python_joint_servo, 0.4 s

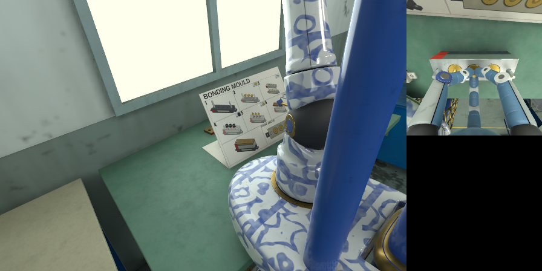R joints 33 26 -25 133 27 25 40, 248 -267 894, 0 1 -100, -50 -86 -1, 3, tips 0 -10 145, 8 4 146, -8 4 146. Torso joints 577. Base. Camera -137 398 1375, 72 -46 -52, -59 -79 -12
arm.servo_j([0.574, 0.454, -0.433, 2.330, 0.463, 0.444, 0.705])
arm.gripper.move(0.003)
arm.move_thumb(0.000, -0.010, 0.145)
arm.move_index(0.008, 0.004, 0.146)
arm.move_middle(-0.008, 0.004, 0.146)
torso.move(0.577)
base.move(0.000, 0.000, 0.000)

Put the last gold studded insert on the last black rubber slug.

arm.servo_j([0.587, 0.465, -0.421, 2.329, 0.474, 0.432, 0.693])
arm.gripper.move(0.000)
arm.move_thumb(0.000, -0.009, 0.145)
arm.move_index(0.007, 0.003, 0.145)
arm.move_middle(-0.008, 0.004, 0.145)
